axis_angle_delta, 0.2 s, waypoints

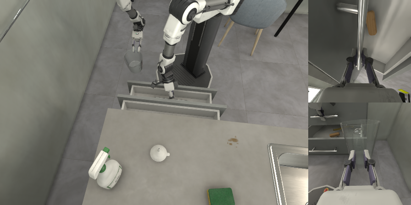R 473 -84 190, 64 71 -30, 74 -67 -1, 20. L 530 364 181, 11 52 -85, -63 -63 -46, 11. Camera 959 728 1159, -30 -38 -88, -79 62 0

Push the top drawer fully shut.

right position: 0.0 0.0 0.0; rotation: 0.63 -0.76 -0.17 0.2; gripper: 0.1
left position: 4.3 4.4 0.1; rotation: 0.60 -0.79 -0.14 9.1; gripper: 0.0
